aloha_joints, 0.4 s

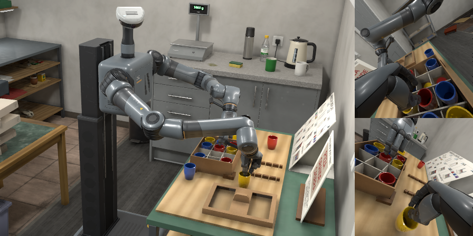R joints 57 43 -33 57 94 -82 -59, 681 -240 72, -5 5 -100, 27 96 3, 3, tips 17 36 123, 24 55 125, 6 55 124, -13 40 67. L joints 59 40 -55 104 81 -58 -10, 539 -68 107, -3 -11 -99, -22 97 -10, 24, tips 16 -27 123, 25 -68 124, 6 -67 124, -13 -40 63. Torso joints 636. Base. Camera 825 -1721 878, -27 89 -37, 95 31 5
[1.027, 0.691, -0.962, 1.812, 1.421, -1.012, -0.170, 0.25, 0.016, -0.027, 0.123, 0.025, -0.068, 0.124, 0.006, -0.067, 0.124, -0.013, -0.040, 0.063, 0.994, 0.744, -0.578, 0.995, 1.646, -1.423, -1.037, 0.03, 0.017, 0.036, 0.123, 0.024, 0.055, 0.125, 0.006, 0.055, 0.124, -0.013, 0.040, 0.067, 0.636, 0.000, 0.000, 0.000]

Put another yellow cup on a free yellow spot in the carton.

[1.035, 0.741, -0.909, 1.690, 1.453, -1.030, -0.194, 0.25, 0.016, -0.026, 0.123, 0.026, -0.068, 0.124, 0.006, -0.067, 0.124, -0.013, -0.040, 0.066, 0.993, 0.744, -0.578, 0.995, 1.646, -1.423, -1.037, 0.00, 0.018, 0.044, 0.121, 0.024, 0.049, 0.123, 0.006, 0.050, 0.123, -0.013, 0.040, 0.066, 0.636, 0.000, 0.000, 0.000]
